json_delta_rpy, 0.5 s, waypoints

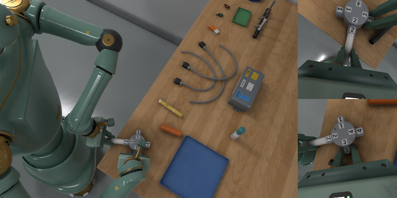R 449 -163 17, 8 49 -87, 99 -17 0, 23. L 352 -99 15, 47 -8 -88, -15 -99 1, 19. Camera 432 -388 990, 8 43 -90, 100 -6 6

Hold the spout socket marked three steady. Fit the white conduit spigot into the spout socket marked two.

{"right": {"position": {"x": -0.3, "y": 0.1, "z": 0.1}, "rotation": {"roll": -0.1, "pitch": 0.3, "yaw": 0.0}, "grip": 0.13}, "left": {"position": {"x": 7.5, "y": -1.7, "z": -0.3}, "grip": 0.00}}
